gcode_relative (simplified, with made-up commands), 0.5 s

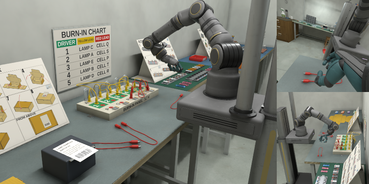R 361 -212 145, -16 -46 -88, -96 29 3, 12, tips 14 22 90, 14 57 91, 5 37 63. Base. Camera -213 1069 499, 51 -80 -32, -84 -54 2

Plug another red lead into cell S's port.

G91 G1 X-13.2 Y-7.5 Z-66.9 A-10.3 B2.6 C17.2 S12.2
